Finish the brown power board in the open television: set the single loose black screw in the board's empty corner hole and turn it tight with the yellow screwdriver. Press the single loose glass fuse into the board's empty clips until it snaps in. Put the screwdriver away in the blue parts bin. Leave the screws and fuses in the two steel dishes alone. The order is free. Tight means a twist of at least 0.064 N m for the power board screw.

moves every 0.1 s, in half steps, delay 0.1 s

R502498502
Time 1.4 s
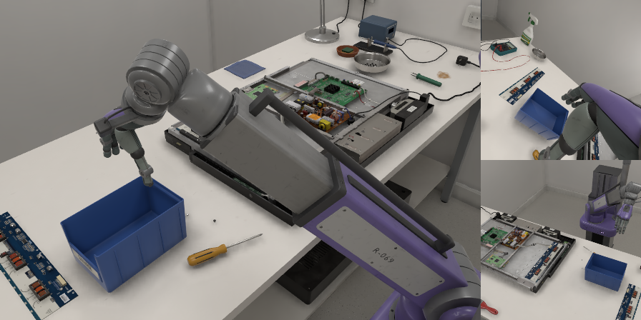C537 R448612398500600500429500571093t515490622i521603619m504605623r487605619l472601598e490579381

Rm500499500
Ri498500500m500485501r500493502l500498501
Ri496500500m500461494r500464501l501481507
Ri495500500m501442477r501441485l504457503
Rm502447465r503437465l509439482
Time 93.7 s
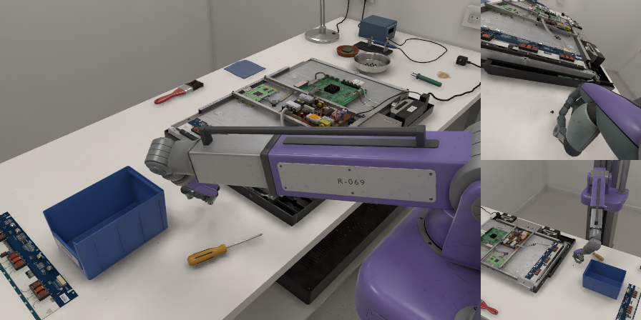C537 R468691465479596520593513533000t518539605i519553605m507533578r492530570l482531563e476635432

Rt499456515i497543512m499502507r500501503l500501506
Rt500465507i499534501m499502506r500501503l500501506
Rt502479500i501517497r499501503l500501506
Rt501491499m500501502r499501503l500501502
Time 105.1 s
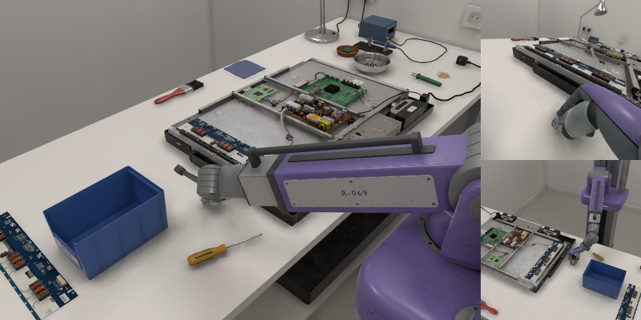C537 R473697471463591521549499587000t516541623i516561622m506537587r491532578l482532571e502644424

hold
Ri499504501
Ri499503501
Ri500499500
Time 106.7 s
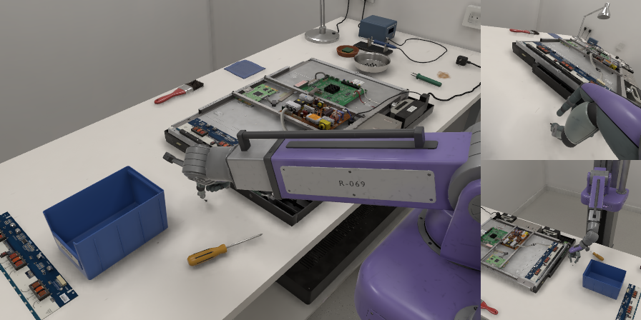C537 R472689471479597511549500587003t515532622i516563622m506537587r491532578l482532571e494634428

R502498502498500498500
R502498502
hold
Ri499501500
Rt500493502i499510501
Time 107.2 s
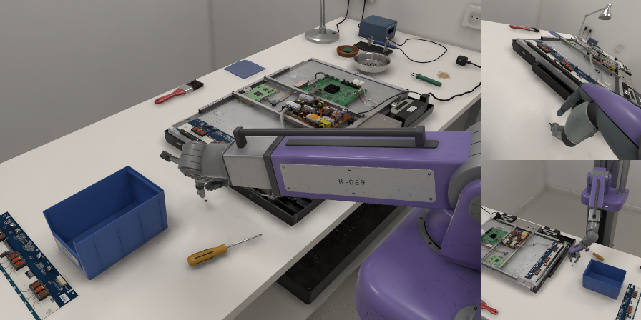C537 R472689471480598510549501587002t515532622i516563622m506537587r491532578l482532571e494634428

Rt500478503i499524500
Rt500465501i499534497
Rt501465498i501531495
Rt500476497
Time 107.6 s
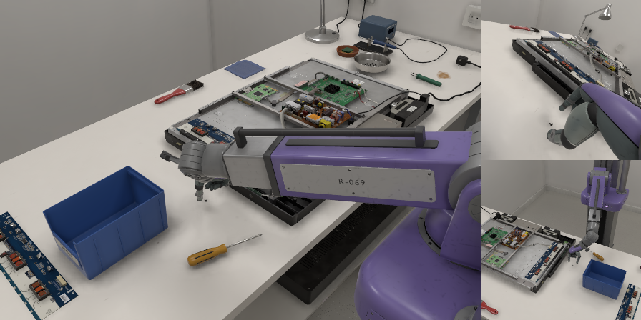C537 R472689471480597510549500587049t515502624i515595621m506537587r491532578l482532571e494634428

hold
hold
Ri500501500
R502500500t500501500i499491502
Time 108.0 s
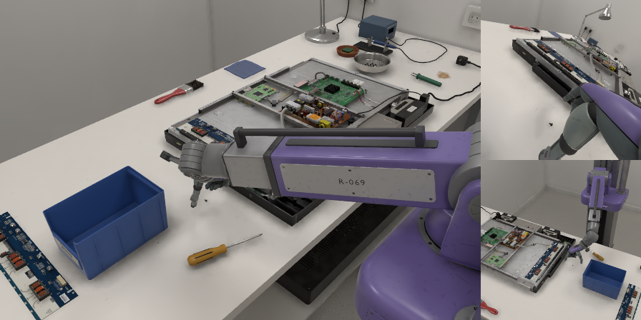C537 R472689471480597510549500587065t515490622i516603618m506537587r491532578l482532571e494634428

R502504502499500496500t500505500i499481495
R502508502497500495500t501509500i500479489
R500512502492500491500t500511500i501483486
R500514502490500490500t500510499i502489490
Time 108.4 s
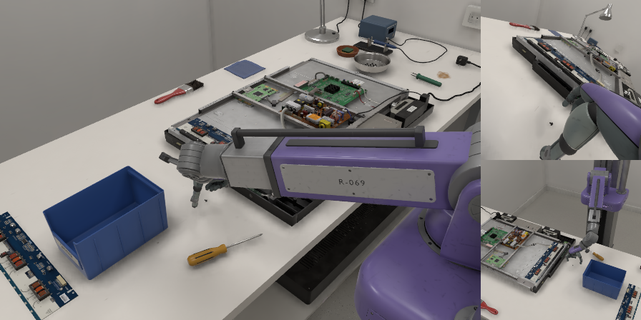C537 R472691471485599507549501587043t515500622i516580608m506537587r491532578l482532571e492635430

R500516502490500490500t500510493i502490495
R503518503489500488500t500511488i501490499
R503518503489500488500t501511486i501490499
R500516502489500488500t501511489i501490499
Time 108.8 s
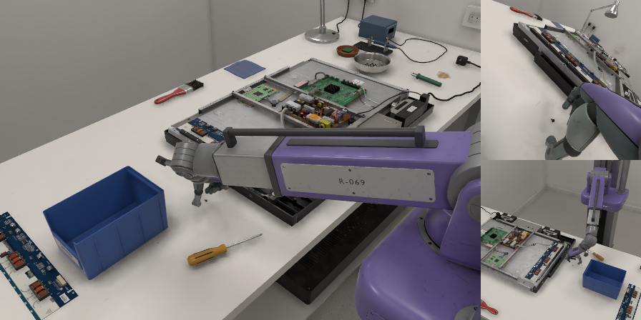C537 R473695471493600500549504587026t516512612i517569605m506536586r491532578l482532571e487637433

R500512502492500491500t501510493i501495500
R502508502495500495500t501510496i501495500
R502504502t501510498i500498500
Rt501511499
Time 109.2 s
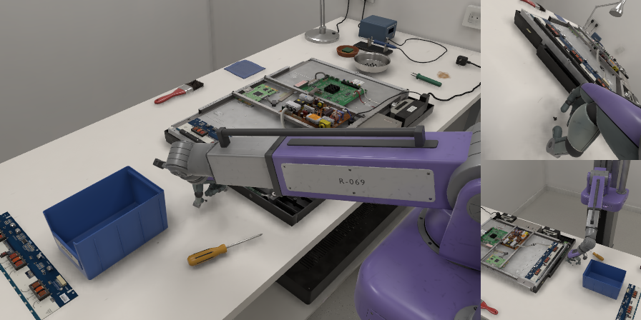C537 R473697471497600496549505587010t517524605i518563605m506536586r491532578l482532571e485639436

Rt500506500i500499499
Rt501504497i502492495m500499498r500499498l501500499
Rt500498500i500500499m500500501r500500499l500501500
Rt500501500m500500501
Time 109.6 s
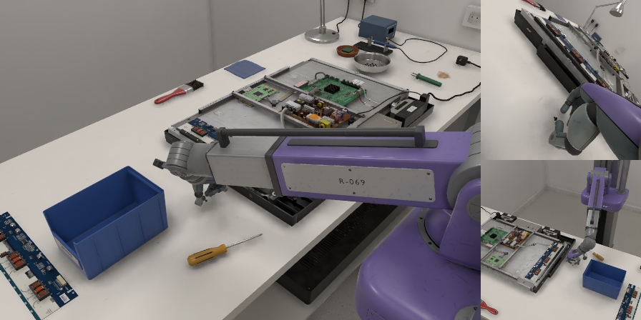C537 R473697471497600496549505587001t518531603i519558602m506536586r491531578l482532570e485639436

Rt500502500i499501501m500500501l500500501
Rt501511495i502490495m500499497r500499497l501499498
Rt500501500i500501501m500500499r500499500l501500501
Rt500500501m500500501
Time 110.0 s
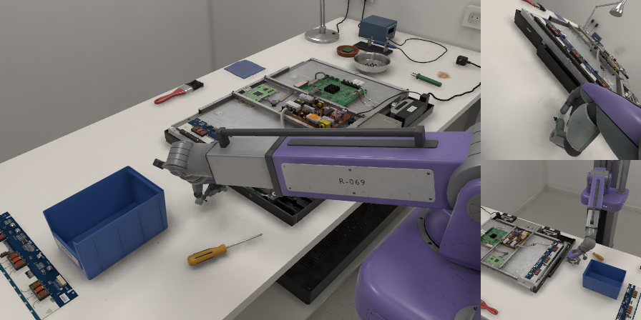C537 R473697471497600496549505587000t518536602i520557602m506536585r491531577l482532569e485639436

Rm500501502r500500501
hold
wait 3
R502500500
R502504500
